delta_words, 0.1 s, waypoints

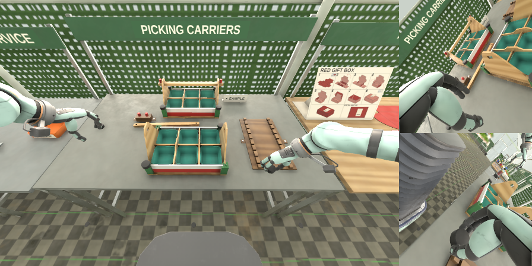R 275 485 247, 1 100 1, -100 1 1, 28, tips 13 17 105, 18 57 106, 3 58 105. L -360 338 304, 0 100 0, -34 0 -94, 45, tips 13 -11 105, 18 -68 106, 3 -68 105. Base. Head 0 42. Camera 579, 0 75 66, 100 0 0

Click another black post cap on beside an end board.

R left 24 up 7 away 4 tipleft 1 close 15t501507499i500495499m500498500 L down 1 away 1 open 1t500500500m500500500 B500500499
